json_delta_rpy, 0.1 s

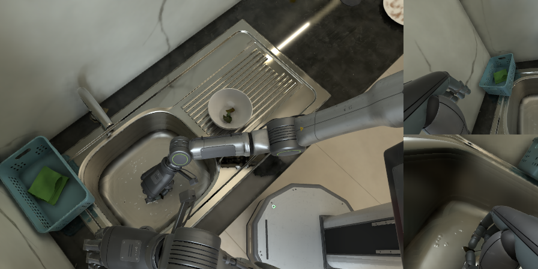R 715 -114 48, -5 14 -99, 81 58 4, 0, tips 21 41 128, 22 64 130, 8 53 77, -12 51 68, -26 49 62. L 723 54 500, 9 -3 -100, -100 1 -9, 114, tips 18 13 147, 25 -124 148, 5 -124 149, -15 -125 145, -33 -123 122. Camera 599 69 1201, -2 -35 -94, -100 -4 4

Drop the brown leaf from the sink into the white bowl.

{"right": {"position": {"x": -0.3, "y": -0.2, "z": 5.6}, "rotation": {"roll": -0.5, "pitch": -0.5, "yaw": 0.3}}}
